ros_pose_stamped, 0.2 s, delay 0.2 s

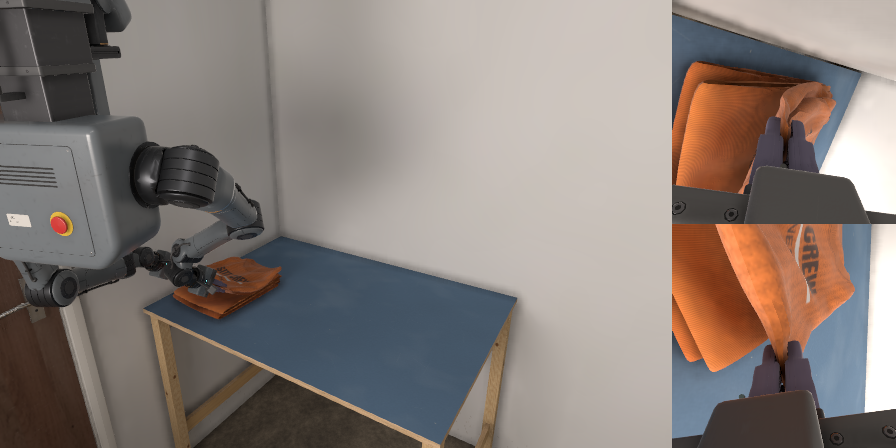R 531 -8 117, 74 -25 -63, 59 -20 78, 9. L 616 202 116, 77 -15 -62, 61 -12 78, 8. Base. Camera -723 -718 892, 91 21 -37, 22 -97 -1
right_pose: {position: {x: 0.5311, y: -0.0082, z: 0.1171}, orientation: {x: 0.733, y: 0.526, z: 0.252, w: 0.350}}
right_gripper: {position: 0.0086}
left_pose: {position: {x: 0.6163, y: 0.2025, z: 0.1165}, orientation: {x: 0.694, y: 0.574, z: 0.276, w: 0.335}}
left_gripper: {position: 0.0083}
base: {forward: 0.0000, left: 0.0000, turn_left: 0.000}

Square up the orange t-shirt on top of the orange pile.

right_pose: {position: {x: 0.5233, y: -0.0060, z: 0.1033}, orientation: {x: 0.726, y: 0.525, z: 0.260, w: 0.359}}
right_gripper: {position: 0.0072}
left_pose: {position: {x: 0.6069, y: 0.2045, z: 0.1024}, orientation: {x: 0.690, y: 0.573, z: 0.284, w: 0.339}}
left_gripper: {position: 0.0068}
base: {forward: -0.0001, left: 0.0000, turn_left: 0.000}
